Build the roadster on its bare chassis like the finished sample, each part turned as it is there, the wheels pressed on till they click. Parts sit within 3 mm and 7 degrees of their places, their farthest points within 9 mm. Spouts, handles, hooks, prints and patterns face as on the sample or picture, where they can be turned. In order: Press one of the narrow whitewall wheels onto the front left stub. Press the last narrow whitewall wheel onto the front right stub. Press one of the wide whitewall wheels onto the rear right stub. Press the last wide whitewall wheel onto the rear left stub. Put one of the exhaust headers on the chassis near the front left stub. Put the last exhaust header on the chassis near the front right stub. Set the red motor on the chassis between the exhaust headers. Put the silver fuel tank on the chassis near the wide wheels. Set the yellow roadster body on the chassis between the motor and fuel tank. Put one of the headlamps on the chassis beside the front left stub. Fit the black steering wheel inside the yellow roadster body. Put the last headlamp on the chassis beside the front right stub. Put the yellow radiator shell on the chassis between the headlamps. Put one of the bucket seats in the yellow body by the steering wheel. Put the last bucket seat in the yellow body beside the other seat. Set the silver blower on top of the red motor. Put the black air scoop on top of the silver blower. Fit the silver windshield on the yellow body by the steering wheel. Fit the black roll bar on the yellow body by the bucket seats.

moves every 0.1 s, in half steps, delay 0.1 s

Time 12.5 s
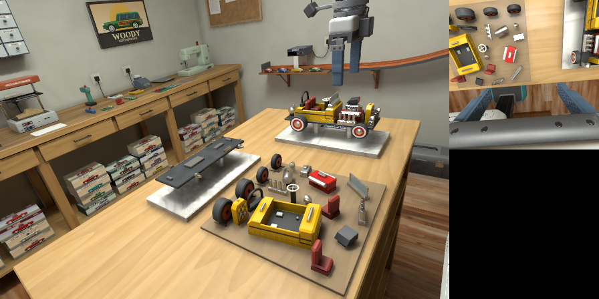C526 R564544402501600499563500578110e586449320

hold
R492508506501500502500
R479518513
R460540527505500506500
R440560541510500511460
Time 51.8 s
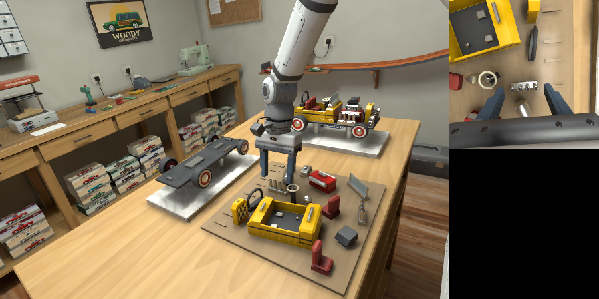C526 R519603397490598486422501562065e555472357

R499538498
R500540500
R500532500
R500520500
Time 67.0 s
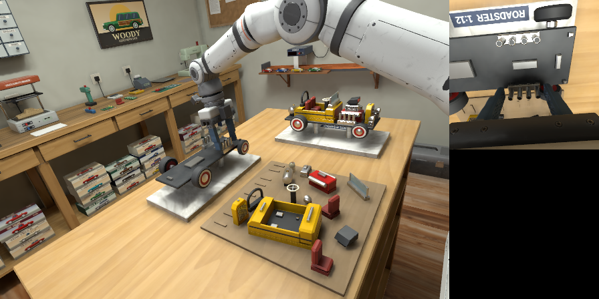C526 R487589435514598489563500578064e534504372

R538428478499482503500
R569440459499464507500
R594464442499448512500
R604490434497436513500
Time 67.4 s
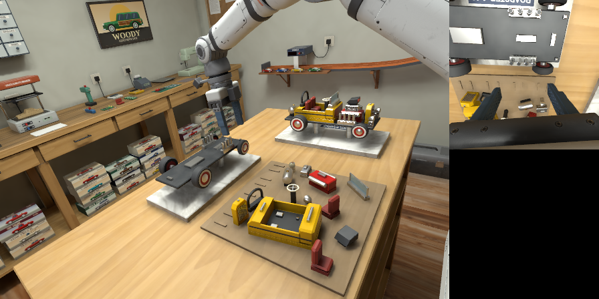C526 R497576429512599491548502587080e541489366

R608514434499434512500
R608526434501436511500
R609534432500438509500
R605542434502438508500
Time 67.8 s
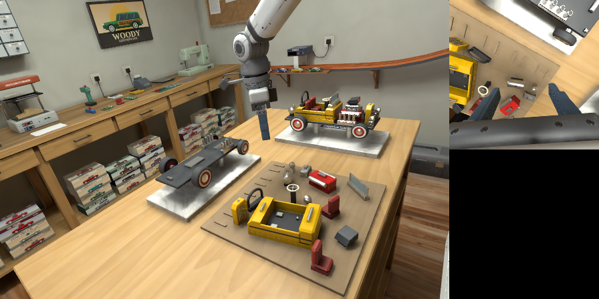C526 R519579415506600495503505600080e556470354

R601552438502438508500
R598560442504440507500
R590568448503448505500
R576572455504460503500
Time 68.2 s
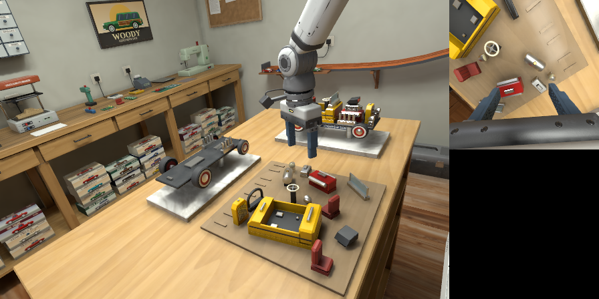C526 R540590402501600499461502592080e566462348

R550564470500478500500
R524548486500492500500
R509526496
hold
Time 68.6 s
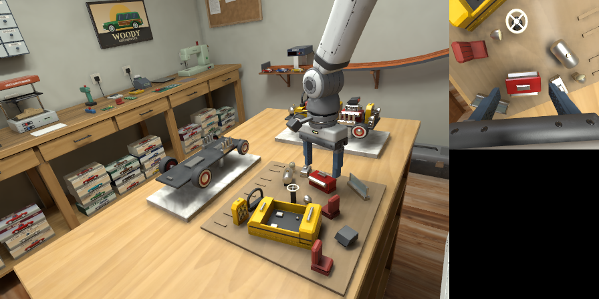C526 R549602397500600499448501585080e568464352

hold
hold
R498500501
hold
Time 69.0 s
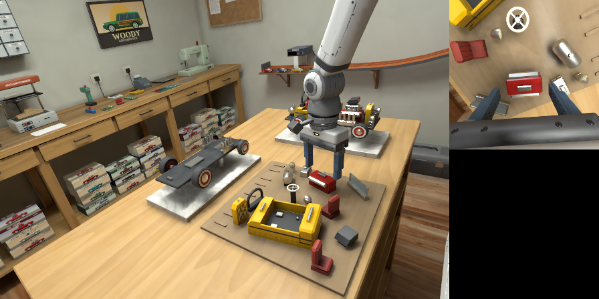C526 R549602397500600499448501586080e568464352

R500506500
R498518501
R498530501
R500536500
R502534499
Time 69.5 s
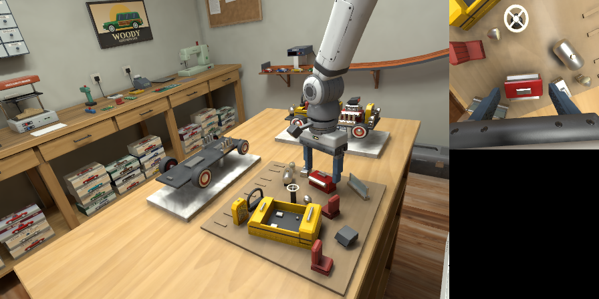C526 R548606397500600499448501586080e567466355

R500524500
R500514500
hold
hold
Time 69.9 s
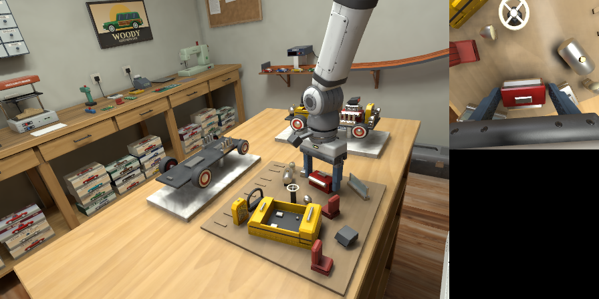C526 R548611397500600499448501586080e565469359

R500500500499498498460
R500500500499498498460
R500500500500500500460
hold
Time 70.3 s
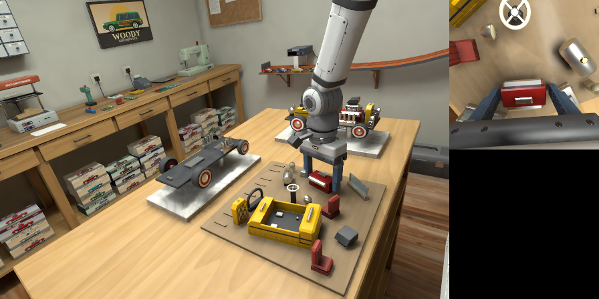C526 R549611397501600499447502585080e565469359

R500500500500500500460
R500500500500500500490
R500500500500500500490
R500500500500500500490
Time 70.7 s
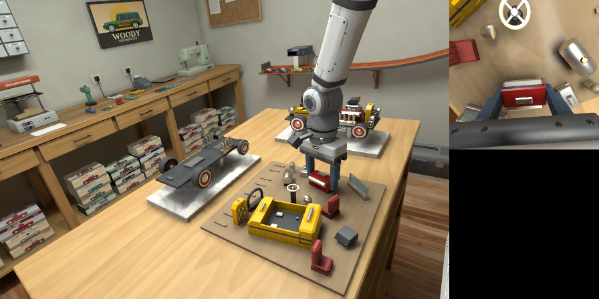C526 R549611397501600499448501585065e565469359

hold
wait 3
R496482502
R487464506500504500500
R470440520500512500500
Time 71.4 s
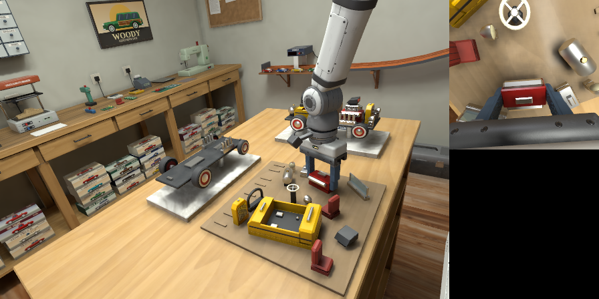C526 R548609397501600499448501585065e566468357

R449426532500522500500
R431420546500534500500
R421424551500544500500
R416428556500548500500
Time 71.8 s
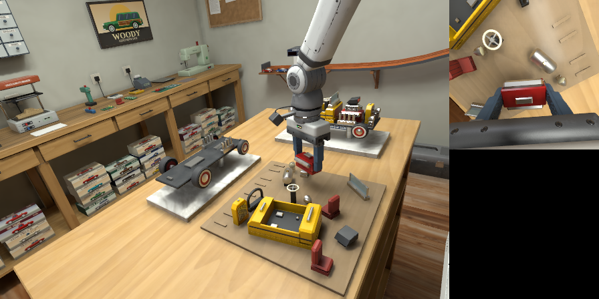C526 R539596403501600499461501592065e565465352

R413434557501548502500
R409440559501548502500
R408446562501548502500
R406452563500550500500
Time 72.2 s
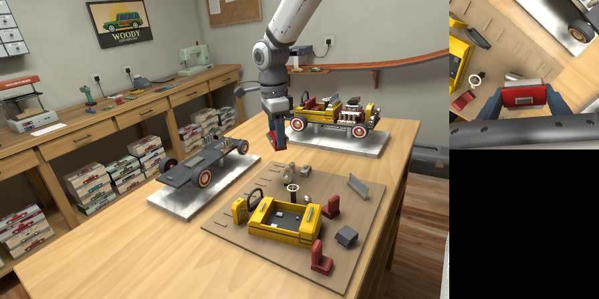C526 R518581417501600499500501600065e557469354

R404458564500550500500
R401466566500552500500
R399478566501556502500
R400500564501554502500
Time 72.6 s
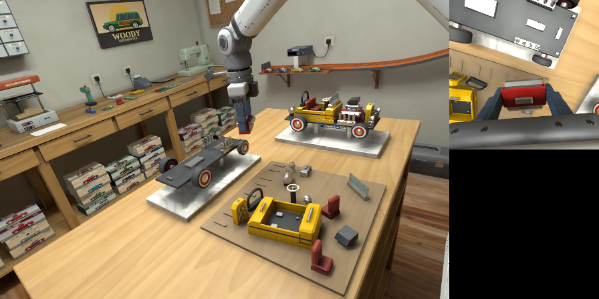C526 R501573429502600499531501595065e549477360

R407522560501548502500
R429552545501532502500
R454572530501516502500
R480566514503506501500
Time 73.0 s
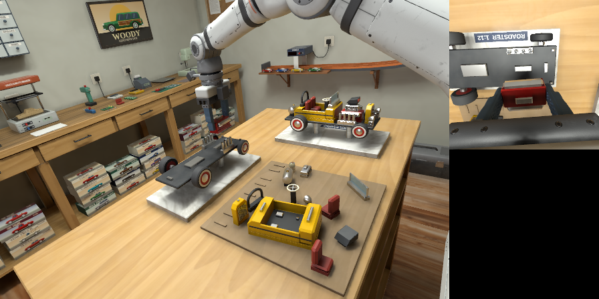C526 R482578441501600499561500579065e537497370

R494546505
R500522500
hold
hold
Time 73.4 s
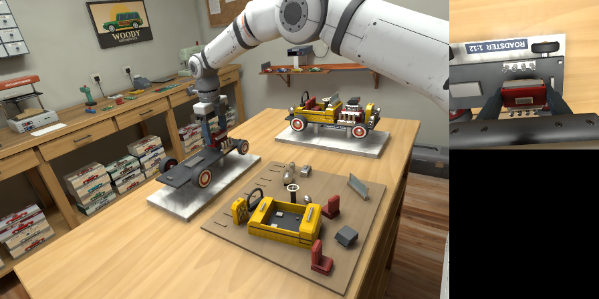C526 R480588443501600500563500578065e535504373

hold
hold
R500506500
R500514500
R502518499
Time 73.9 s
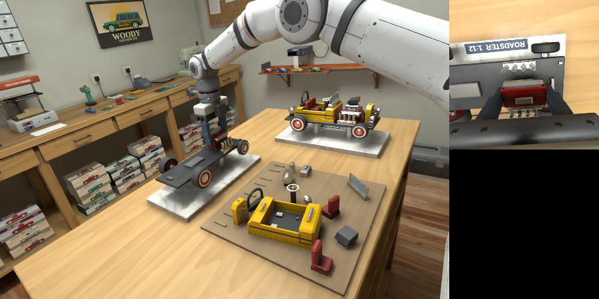C526 R480589443501600500563500578065e535504373

R502516499
R500516500
R500518500
hold
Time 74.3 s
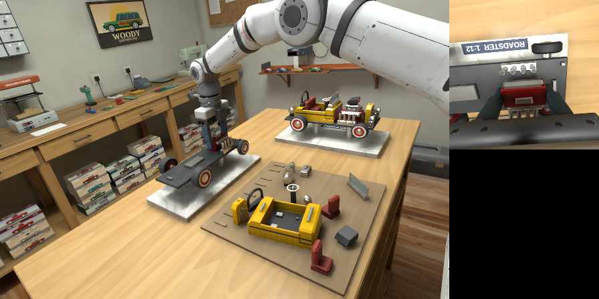C526 R480592443501600500563500578065e534505373

hold
R500504500
R500500500500500500510
R500500500500500500509
hold
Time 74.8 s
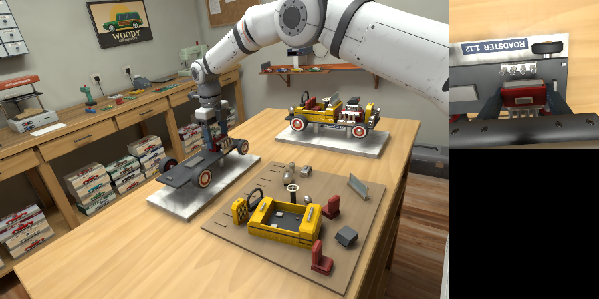C526 R480592443501600500563500578065e534506373

hold
hold
hold
R500480500
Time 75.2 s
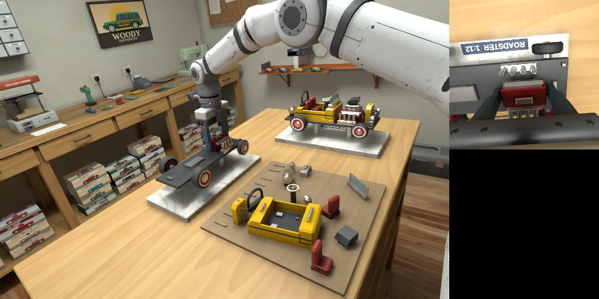C526 R480592443501600500563500578074e534506373

R502460499
R506434495500502500500
R516424487500508500500
R543432469500530500500
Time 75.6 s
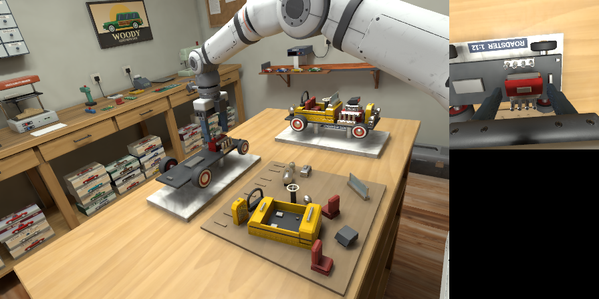C526 R480583442501600500564500577074e535502372

R571452449500554500467
R594482433498570501500
R602510426497576499500
R603534428497576499500
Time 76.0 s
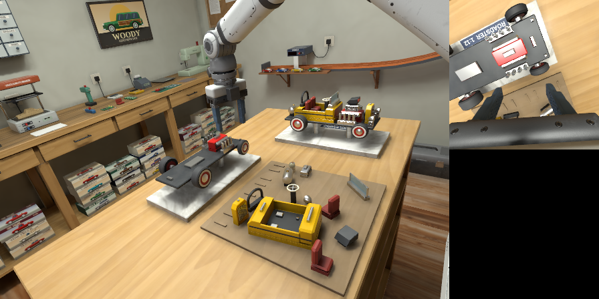C526 R496576431500600500589500546067e545483363

R601546429499574498500
R597558431499574498500
R592568434499570498500
R579578443499558498500
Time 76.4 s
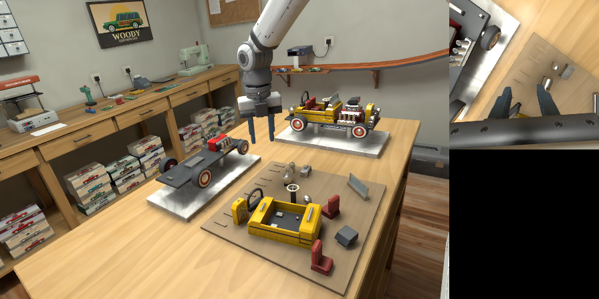C526 R516586416500600500600500494041e555471355

R564580454500544500500
R541568470500526500500
R521550485
R506526495
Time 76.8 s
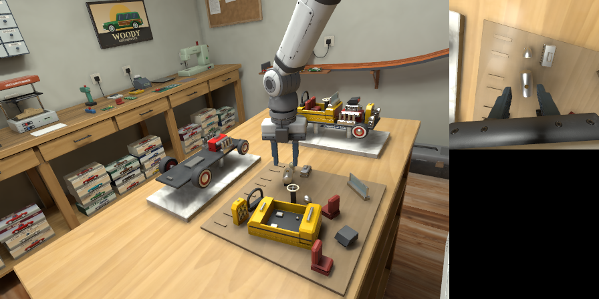C526 R528601408500600500595500468041e558470356

hold
hold
hold
R500510500
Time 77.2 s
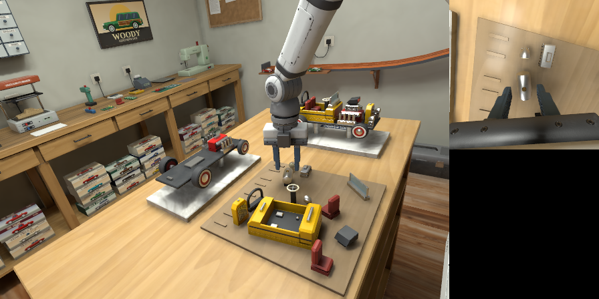C526 R528603407500600500595500468041e557471358

R500522500
R502532499
R500532500
R500526500
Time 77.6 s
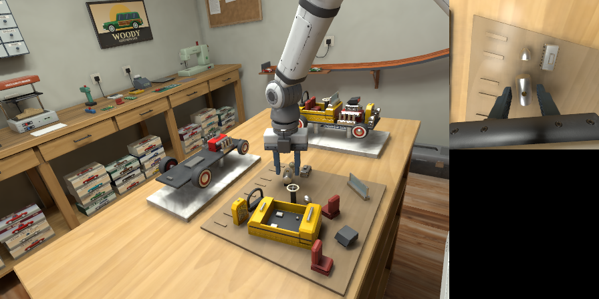C526 R528608407500600500595500468041e556473360

R500518500
hold
hold
hold
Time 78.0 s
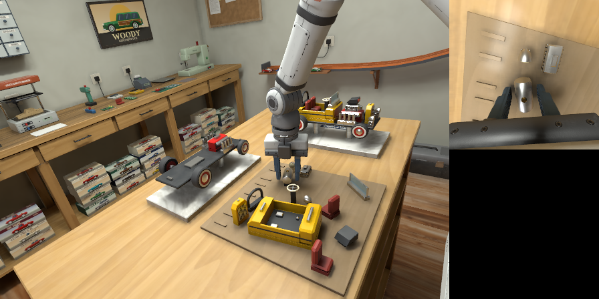C526 R528611407500600500595500468041e555476362

R500500500500500500460
hold
hold
hold
hold
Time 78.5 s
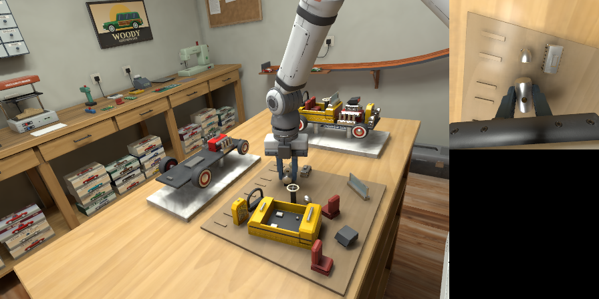C526 R528611407500600500595500468026e555476362

hold
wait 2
R495482498
R486464498500496500500
R460442496500486500500
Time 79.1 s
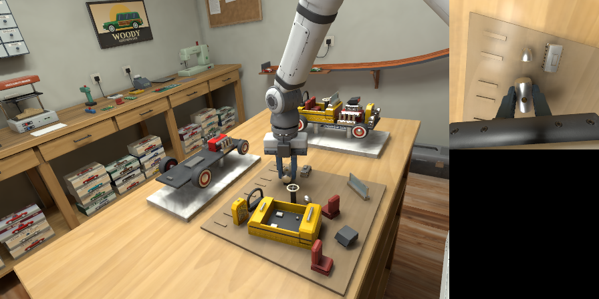C526 R527609407500600500595500468025e555475361

R432430494500474500500
R409426492500462500500
R395430492500452500500
R389438493498448501500
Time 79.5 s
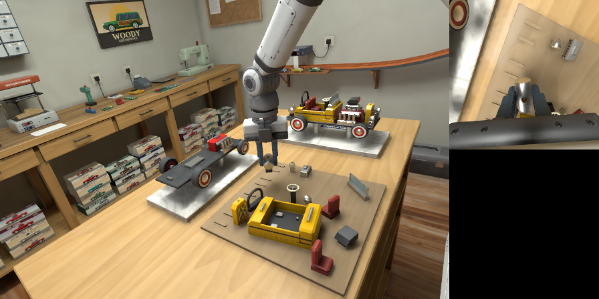C526 R512595406501600500599499489025e553471354

R386446492498448501500
R384452491500448500500
R381458490500448500500
R378464490500448500500
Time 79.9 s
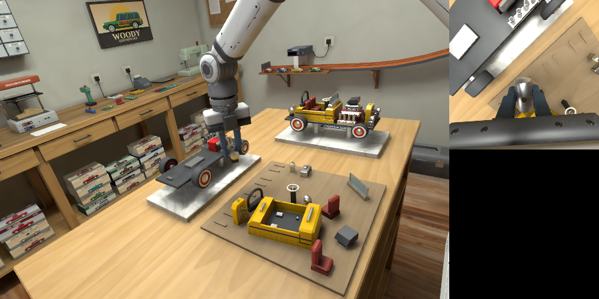C526 R488584405501600500596499527025e544473350

R378472490500448500500
R377482490499444503500
R378494490499442503500
R390516490501452502500
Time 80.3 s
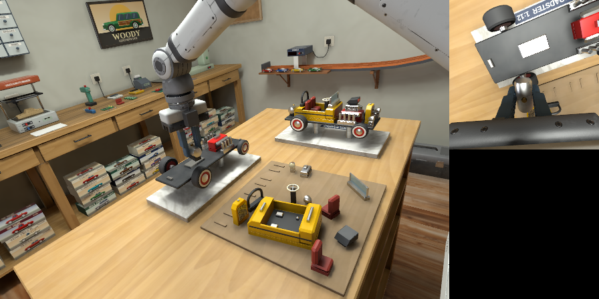C526 R463579403501600499579500562025e531482350

R407536493501464502500
R442544496501480502500
R474540497
R496522500
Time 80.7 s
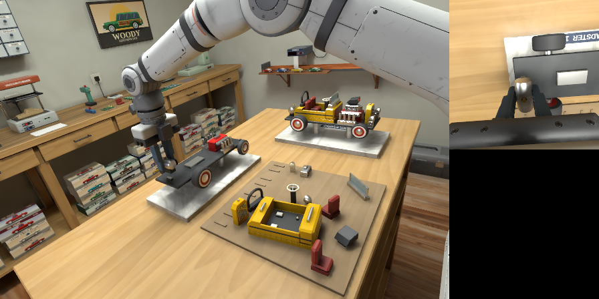C526 R446587402501600500563500578025e518499351

R500508500
hold
hold
R502506499
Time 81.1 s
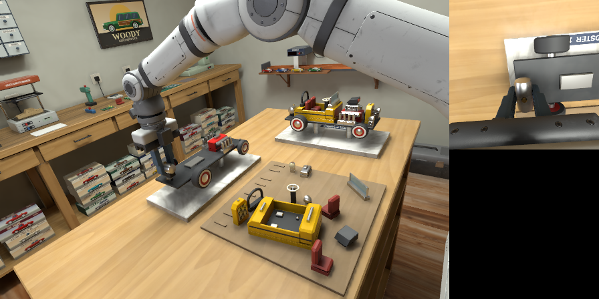C526 R446588402501600500563500578025e518499352

R502514499
R500518500
R500516500
R500514500
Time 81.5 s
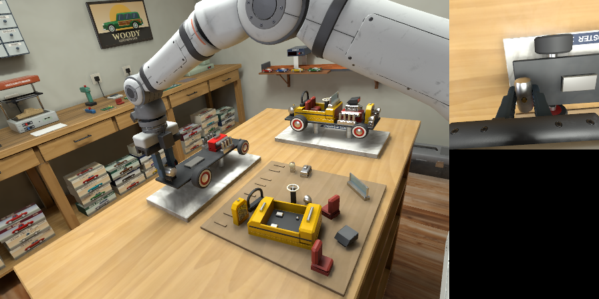C526 R446591402501600500563500578025e518500352

R502516499
R500514500
R500510500499500498500
hold
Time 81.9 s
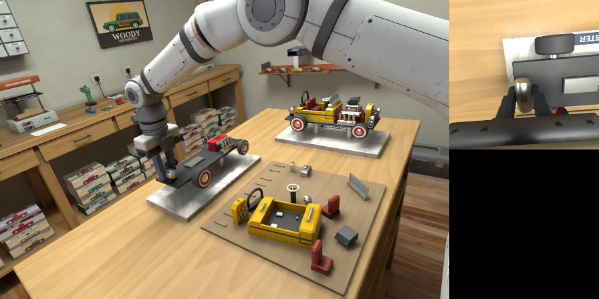C526 R446592402500600500563500578025e517501352

hold
R502504499
R502500499499500498510
hold
hold
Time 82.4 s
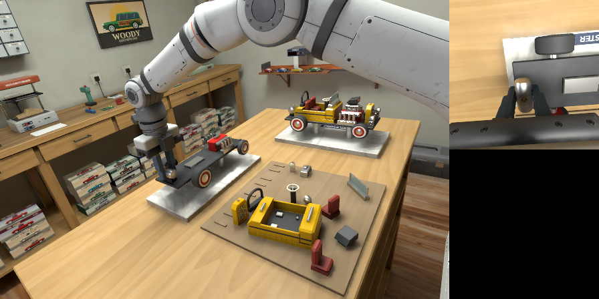C526 R446592402501600500563500578030e517501352

R500498500
hold
hold
hold
R500480500
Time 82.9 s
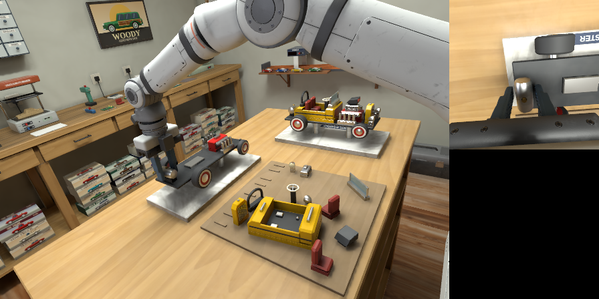C526 R446592402501600500563499578035e517501352

R502456499
R511426495
R529410486500498500540
R558414469500494500540
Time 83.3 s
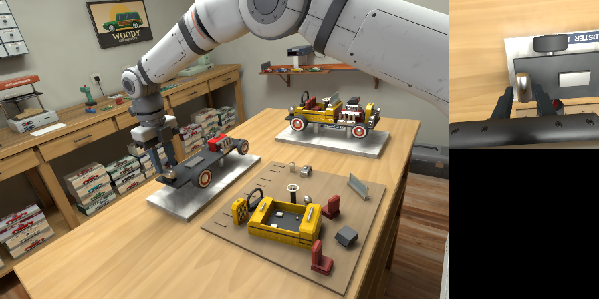C526 R447584401501600500563499578035e519497351

R588434451500492500540
R608464439500492500540
R616490437500490500540
R618514436499490498540
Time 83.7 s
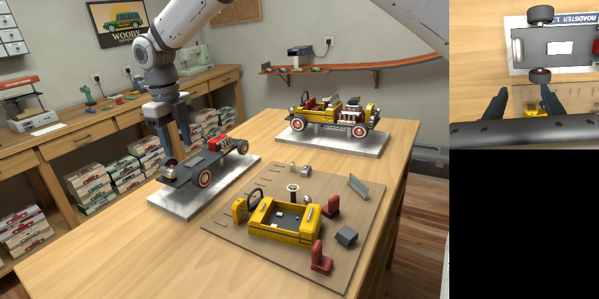C526 R463570392501600500559500581059e533476342

R618526436497490499539
R615538435497492499500
R613544439500492500500
R609554441500490500500
